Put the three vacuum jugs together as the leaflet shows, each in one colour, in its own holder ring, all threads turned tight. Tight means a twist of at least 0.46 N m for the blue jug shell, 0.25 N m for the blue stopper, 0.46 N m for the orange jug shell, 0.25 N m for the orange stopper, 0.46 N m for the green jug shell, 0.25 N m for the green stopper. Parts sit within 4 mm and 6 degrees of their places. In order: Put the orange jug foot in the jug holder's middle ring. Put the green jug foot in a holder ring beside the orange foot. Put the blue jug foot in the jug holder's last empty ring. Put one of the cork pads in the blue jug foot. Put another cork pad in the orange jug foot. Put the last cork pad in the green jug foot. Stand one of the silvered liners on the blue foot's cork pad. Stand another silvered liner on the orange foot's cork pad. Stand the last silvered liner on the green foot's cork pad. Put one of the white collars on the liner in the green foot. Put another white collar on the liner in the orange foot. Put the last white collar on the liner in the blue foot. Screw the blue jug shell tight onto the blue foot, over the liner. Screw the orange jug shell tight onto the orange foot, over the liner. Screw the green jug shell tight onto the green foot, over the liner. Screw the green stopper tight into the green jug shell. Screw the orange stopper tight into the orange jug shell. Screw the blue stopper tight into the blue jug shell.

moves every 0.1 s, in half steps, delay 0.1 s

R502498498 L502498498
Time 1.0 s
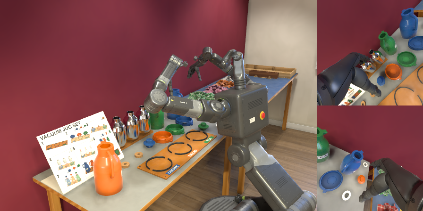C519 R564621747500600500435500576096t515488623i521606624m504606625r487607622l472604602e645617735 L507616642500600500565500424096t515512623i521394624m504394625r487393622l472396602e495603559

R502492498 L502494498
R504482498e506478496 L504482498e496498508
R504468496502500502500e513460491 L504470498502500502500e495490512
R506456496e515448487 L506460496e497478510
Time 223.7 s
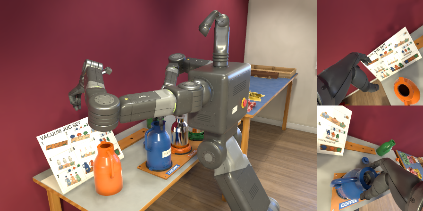C519 R497639576500600500467500594091t515493624i523599626m506600625r490540566l478539560e526570624 L415601533500600501579501438078t515500625i523406625m507407626r490459566l478461560e458573445

R517428555500482500500 L526426498500556500500
R524434592500468500500e598460594 L540482497500574500500
R529452618500456500500i501503499 L550554495500584500500
R532462632500450500500 L549596493500590500500
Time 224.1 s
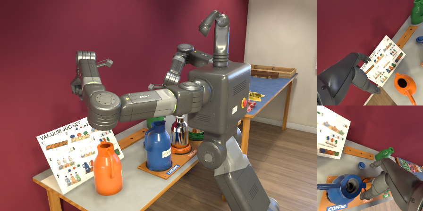C519 R500627590500600500451500587091t515493624i523598627m506600625r490540566l478539560e537558635 L421594532500600500546500411092t515507624i524399625m507400625r490459566l478461560e458571444

R532468628500448500500 L543602493500590500500
R530470622500452500500 L539608492500592500500
R527474610500462500500e668512541 L537610492500590500500
R521478583502474500500e619506517 L536606494500580500500
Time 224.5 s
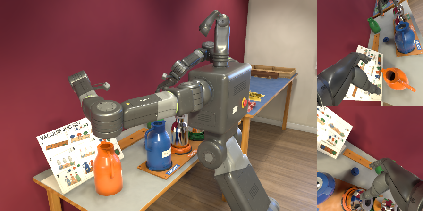C519 R506620616500600499425500566091t515493624i524598627m506600625r490540566l478539560e575558656 L429615531500600500483500401092t515507624i524400625m507400625r490459566l478461560e460578441

R515486553502486500500 L532596494500564500500
R506492524500494500500 L524574496500544500500
L516550495500526500500
L508522499
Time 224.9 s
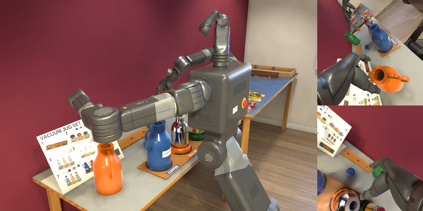C519 R508618626500600499419500558091t515493624i524598627m506600625r490540566l478539560e592559658 L435633530500600500445500416092t515507624i524400625m507400625r490459566l478461560e457584445

hold
L504498500
hold
hold
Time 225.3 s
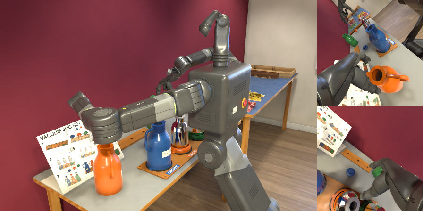C519 R508618626500600500419500558091t515493624i524598627m506600625r490540566l478539560e592559658 L436635530500600500443500418092t515507624i524400625m507400625r490459566l478461560e457585446

hold
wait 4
L500508500e500498500
R500500500 L500522500e498500504
L500534502e498504504
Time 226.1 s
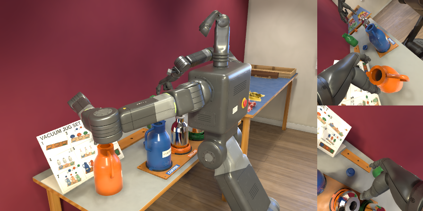C519 R508618626500600500419500558091t515493624i524598627m506600625r490540566l478539560e592559658 L435637529500600500443500418092t515507624i524400625m507400625r490459566l478461560e457585446

L500538502
L500538502
L500536500
L502530500
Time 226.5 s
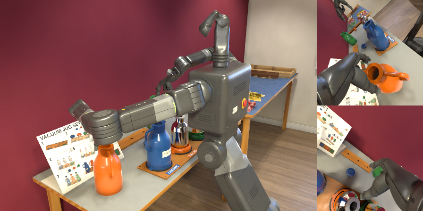C519 R507618626500600500419500558091t515493624i524598627m506600625r490540566l478539560e592560658 L435645530500600500443500418092t515507624i524400625m507400625r490459566l478461560e457587447

L502520500
L502510500
hold
hold
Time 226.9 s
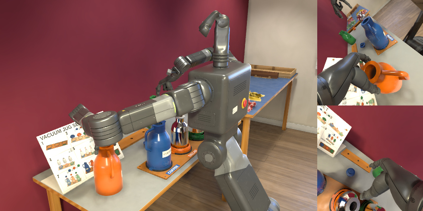C519 R507618626500600500419500558091t515493624i524598627m506600625r490540566l478539560e592560658 L435649530500600500443500418092t515507624i524400625m507400625r490459566l478461560e457588447

hold
Lt500495500i500505500m500505500
hold
Lt500495500i500505500m500505500
Lt500496500i500505500m500505500
Lt500495500i500505500m500505500
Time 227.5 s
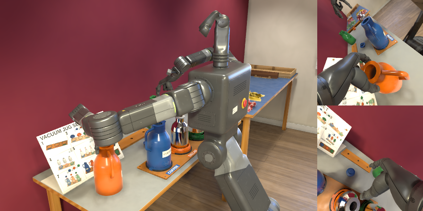C519 R507618626500600500419500558091t515493624i524598627m506600625r490540566l478539560e592560658 L435649530500600500443500418081t515501625i523405625m506405625r490459566l478461560e457588447

Li500505500m500505500
Lt500496500i500505500m500505500
Lt500496500i501500500m500505500
Lt500493500i500503500m500503499
Lt501476499i499512500m500511499r500500498l501499498
Lt502460494i498521499m499519497r500500497
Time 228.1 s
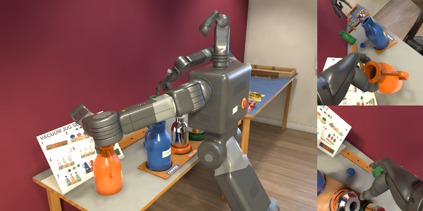C519 R507618626500600500419500558091t515493624i524598627m506600625r490540566l478539560e592560658 L435649530500600500443500418070t515496624i524410625m506411625r490459566l478461560e457588447

Lt503455491i498524498m499522496l501500497
Lt504454490i498525498m500524495r500500497l500500497
Lr500500497
Lr500500497l500500498
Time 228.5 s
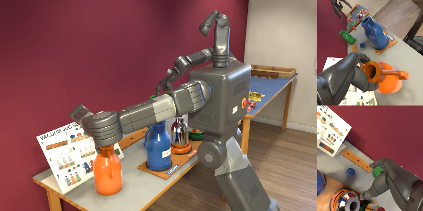C519 R507618626500600500419500558091t515493624i524598627m506600625r490540566l478539560e592560658 L435649530500600500443500418067t514494625i524412625m506412625r490460562l479461556e457588447

Li498525497r500500497l501499498
hold
Lr500499497l500499498
L502486500
L502472500
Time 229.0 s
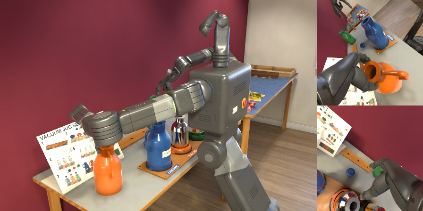C519 R507618626500600500419500558091t515493624i524598627m506600625r490540566l478539560e592560658 L435649530500600500443500418067t514494625i524412625m506412625r490459558l479459553e457588447

L498448502502496500500t504454489r499499498l500499498
L496430504502490500500
L491412509500482500500
R504498500 L485400515500474500500
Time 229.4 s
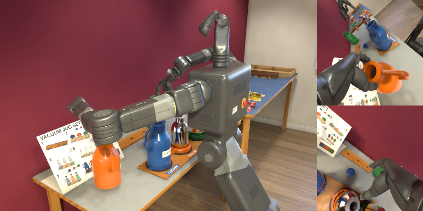C519 R507618626500600500419500558091t515493624i524598627m506600625r490540566l478539560e592560658 L434638530500600501447500415067t515494625i524412625m506412625r490458556l478458551e457586446

L479390519500466500500
L479388519500460500500e498466500
L477390519500456500500e496464504
L477388519500454500500e496466506
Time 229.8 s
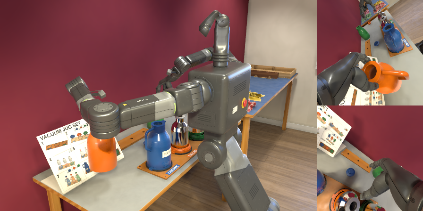C519 R507618626500600500419500558091t515493624i524598627m506600625r490540566l478539560e592559658 L429617534500600500470500405067t515494625i524412625m506412625r490458556l478458551e457581446

L477390519498454500500e489468515
L477390519500456500500e489466523
L477392521500460502500e488462527
L479396519500464502500
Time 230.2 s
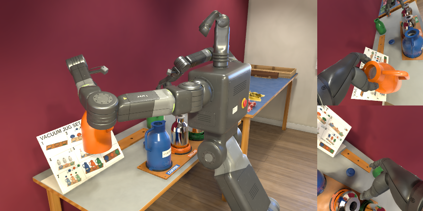C519 R507618626500600500419500558091t515493624i524598627m506600625r490540566l478539560e592560658 L424595538500600500502500400067t515494625i524412625m506412625r490458556l478458551e455573449

L483406517500470500500
L485422513500478500500
L489442509500486500500
L494460506500492500500
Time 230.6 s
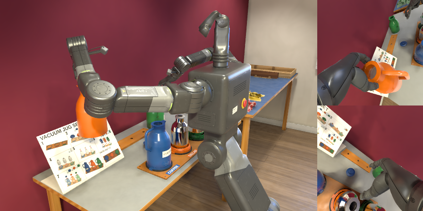C519 R507618626500600500419500558091t515493624i524598627m506600625r490540566l478539560e592560658 L419577541500600500521500402067t515494625i524412625m506412625r490458556l478458551e453566455

L500478504
hold
L504494500500500502500
hold
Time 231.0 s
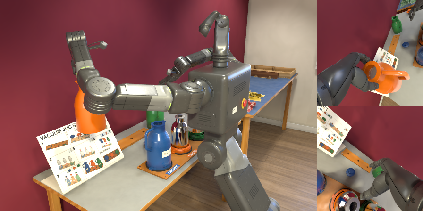C519 R507618626500600500419500558091t515493624i524598627m506600625r490540566l478539560e592560658 L419574542500600500523500403067t515494625i524412625m506412625r490458556l478458551e452564458

hold
B500498500
B498492500
B496484500
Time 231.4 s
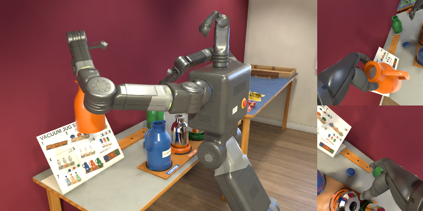C519 R507618626500600500419500558091t515493624i524598627m506600625r490540566l478539560e592560658 L419574542500600500523500403067t515494625i524412625m506412625r490458556l478458551e452564458

L510494505 B495475500
B493466499
B492459499
B490452499
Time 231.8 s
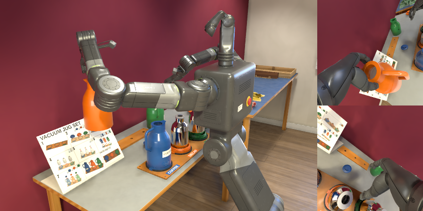C519 R517618635500600500419500558091t515493624i524598627m506600625r490540566l478539560e601560665 L428574550500600500523500403067t515494625i524412625m506412625r490458556l478458551e460564466

B489448500
B488444500
B488440499
B487437499
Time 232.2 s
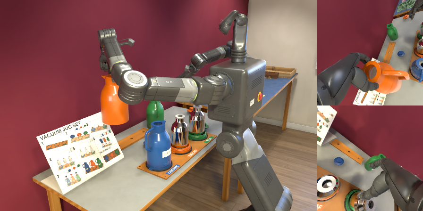C519 R535618651500600500419500558091t515493624i524598627m506600625r490540566l478539560e618560681 L446574567500600500523500403067t515494625i524412625m506412625r490458556l478458551e477564481

B487436499
B487437499
B487438499
B487440499
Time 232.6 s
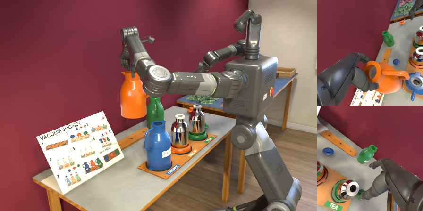C519 R557618671500600499419500559091t515493624i524598627m506600625r490540566l478539560e639560700 L468574587500600500523500403067t515494625i524412625m506412625r490458556l478458551e498564501

B488445499
B490450499
B491457500
B492463500
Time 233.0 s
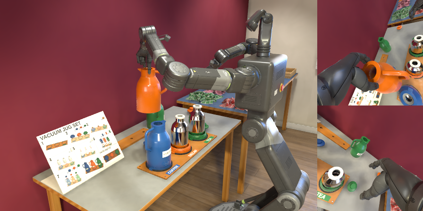C519 R576618687500600499419500559091t515493624i524598627m506600625r490540566l478539560e658560717 L486574604500600500522500403067t515494625i524412625m506412625r490458556l478458551e516564518

B494470499
B496478499
B497486500
hold
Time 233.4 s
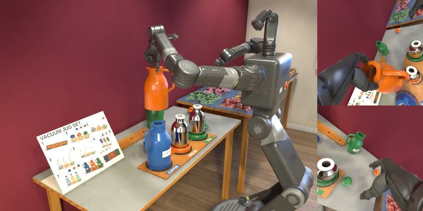C519 R585618695500600499419500559091t515493624i524598627m506600625r490540566l478539560e668560726 L495574612500600500522500402067t515494625i524412625m506412625r490458556l478458551e526564527

hold
hold
hold
hold
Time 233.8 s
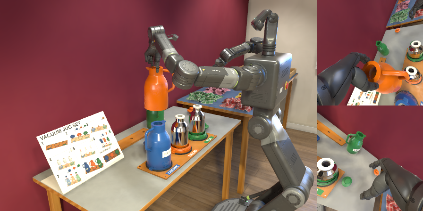C519 R584618695500600500419500559091t515493624i524598627m506600625r490540566l478539560e669560727 L495574611500600500522500403067t515494625i524412625m506412625r490458556l478458551e528564528

hold
L516496505500496500500
L526500506500492500500
L540508506500482500500t505455489i497525497r500499500
